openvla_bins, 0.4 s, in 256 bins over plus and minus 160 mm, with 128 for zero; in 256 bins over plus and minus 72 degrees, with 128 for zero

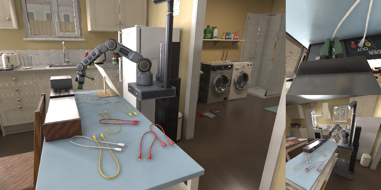R -561 -64 1609, -16 96 21, 40 26 -88, 10. Base. Camera 472, 1 -96 -28

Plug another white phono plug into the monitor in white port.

121 141 143 128 128 128 0 128 128 128
